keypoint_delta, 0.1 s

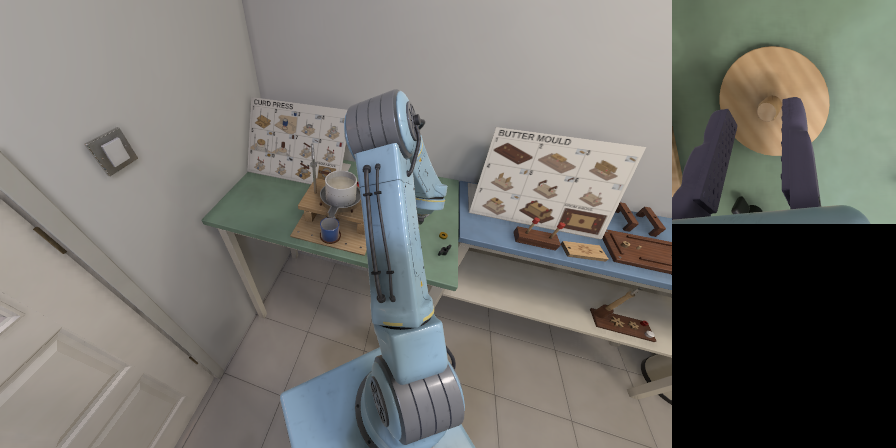R 256 607 623, 9 87 49, 98 1 -18, 32. Base. Head -23 46. Camera 677, 0 72 70, 100 0 0

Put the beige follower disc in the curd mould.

R498520500 B500500500
